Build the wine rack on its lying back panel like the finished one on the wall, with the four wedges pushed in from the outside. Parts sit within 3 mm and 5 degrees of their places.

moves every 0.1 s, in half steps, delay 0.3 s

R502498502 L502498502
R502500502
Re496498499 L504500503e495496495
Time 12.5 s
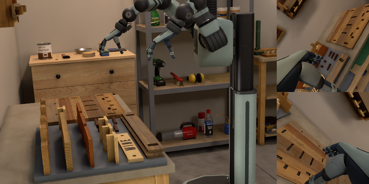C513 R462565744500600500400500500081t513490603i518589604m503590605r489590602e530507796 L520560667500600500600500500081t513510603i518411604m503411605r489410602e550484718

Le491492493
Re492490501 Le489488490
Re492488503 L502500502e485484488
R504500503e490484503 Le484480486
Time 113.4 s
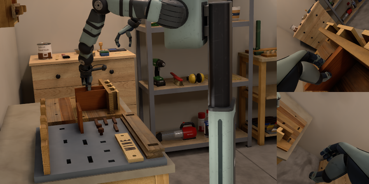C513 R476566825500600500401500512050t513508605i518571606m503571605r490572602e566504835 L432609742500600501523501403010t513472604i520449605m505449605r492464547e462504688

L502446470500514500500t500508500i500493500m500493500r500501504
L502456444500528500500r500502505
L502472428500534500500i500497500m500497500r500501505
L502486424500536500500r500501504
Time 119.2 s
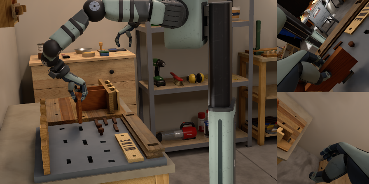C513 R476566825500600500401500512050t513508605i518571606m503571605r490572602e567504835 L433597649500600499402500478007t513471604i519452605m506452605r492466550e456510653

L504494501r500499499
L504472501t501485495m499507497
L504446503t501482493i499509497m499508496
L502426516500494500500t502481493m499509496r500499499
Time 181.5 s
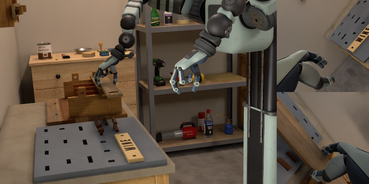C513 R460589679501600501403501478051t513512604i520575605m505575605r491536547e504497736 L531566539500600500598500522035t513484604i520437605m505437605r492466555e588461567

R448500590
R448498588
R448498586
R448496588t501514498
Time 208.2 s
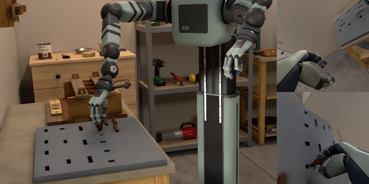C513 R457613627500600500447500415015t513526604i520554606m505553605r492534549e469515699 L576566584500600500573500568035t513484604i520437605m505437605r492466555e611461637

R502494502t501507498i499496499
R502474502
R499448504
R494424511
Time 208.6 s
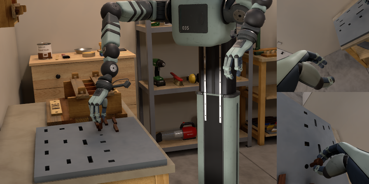C513 R457613627500600500447500415016t513525604i520554606m505553605r491536547e469514699 L576566584500600500573500568035t513484604i520437605m505437605r492466555e611461637

R487414522t501508498i499494498m500497499e483442536
R472428547500498500500t501509497
R454454569
R443474581t501510497i499494498
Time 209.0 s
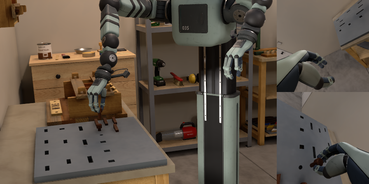C513 R456600628500600500447500415016t513525604i520554606m505553605r491536547e468506702 L576566584500600500573500568035t513484604i520437605m505437605r492466555e611461637

R440488585t501512497i499493498m500495498
R440496585498500500500t501514496i499492498
R442498583m500494498
R442500583i498491497e475508577
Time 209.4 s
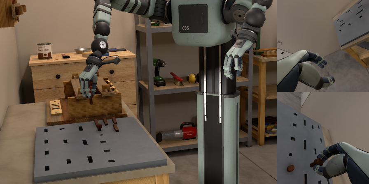C513 R443591645499600500448500415015t513525604i520554605m505553605r491536547e459496721 L576566584500600500573500568035t513484604i520437605m505437605r492466555e611461637

R442500583t501513496
R442498583t501511496i499492497m500495498
R440498583t501511497i499493498
R440500583498500498500m500496499
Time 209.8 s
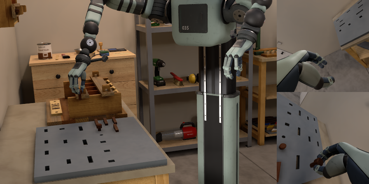C513 R430591663499600499448499415015t513526604i520553605m505553605r491536547e453497738 L576566584500600500573500568035t513484604i520437605m505437605r492466555e611461637

R443500581
R442500583t502512497
R440498583
R442502583t501510497e503524551
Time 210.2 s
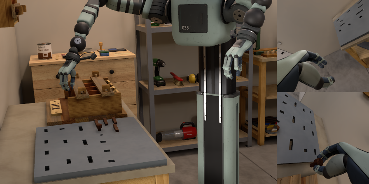C513 R416591681500600499448499415015t513525604i520554605m505553605r491536547e452499754 L576566584500600500573500568035t513484604i520437605m505437605r492466555e611461637

R443510579t501509497i499493498m500496498e503528541
R450522572t501508498m500497499e499526520
R457534561498500502500i499494499e495530505
R472552541t501509498
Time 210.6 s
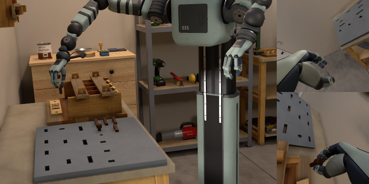C513 R404592697500600499448499415015t513526604i520554605m505553605r491536547e453502763 L576566584500600500573500568035t513484604i520437605m505437605r492466555e611461637

R487564520
R497564506
R502554500t501507498i499495498m500498499
R504530501500502500500t501505498i499496498
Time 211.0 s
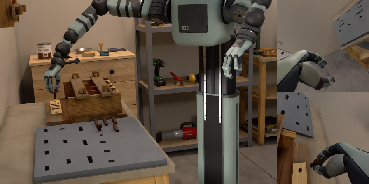C513 R396601709500600498448498414015t513525604i520554606m505553605r491536547e452508766 L576565584500600500573500568035t513484604i520437605m505437605r492466555e611461637

R504508501t500504499m500499500r500500501
Rt500506499r501499502
Rt501510498i499494499m500497499
Rt502515496i499492498m500495498r501500500
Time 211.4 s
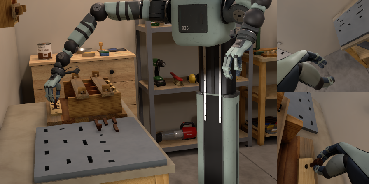C513 R396611709500600498448498415016t513524604i520554605m505553605r491536547e451515761 L576566584500600500573500568035t513484604i520437605m505437605r492466555e611461637

Rt502513496r500501499
Rt501510497i499493498m500496498
R504496499t501508498i499494499m500497499r499501499
Rt501507498i499495498
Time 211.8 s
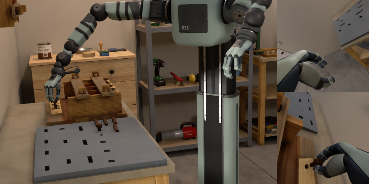C513 R396611709500600498448498415015t513526604i520554606m505553605r492535549e451515761 L576565584500600500573500568035t513484604i520437605m505437605r492466555e611461637

Rt501506498m500498499
Rt501505499i499496499r500499500
Ri499496499r500499501
R504504503500500502500t501510497i499494498m500497498
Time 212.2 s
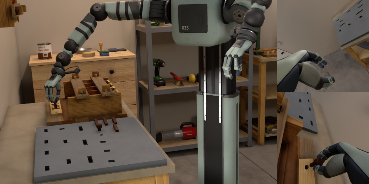C513 R396611708500600498448498415016t513525604i521553605m505553605r491537547e451515761 L576566584500600500573500568035t513484604i520437605m505437605r492466555e611461637

R506518503501500504500t501511497r501500500
R506524503501500504500m500497499r500500499
R504518501t501512497i498493498m499496499
R504514501t501513496i498492498m499495499
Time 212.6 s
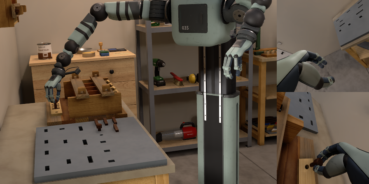C513 R396612709499600498448498415015t513525604i521553605m505553604r491536548e451515761 L576566584500600500573500568035t513484604i520437605m505437605r492466555e611461637

R504512501
R502508500r500501500
Rt501511497
Rt501510497i499493498m500496498
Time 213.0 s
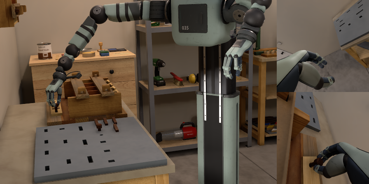C513 R396617709498600499448498415015t513526604i520554605m505553605r491536547e450518759 L576566584500600500573500568035t513484604i520437605m505437605r492466555e611461637

Rt501509498m501497499
Rt501508498
R502500500i499494498
R500504502498500500500t501508498m500498499
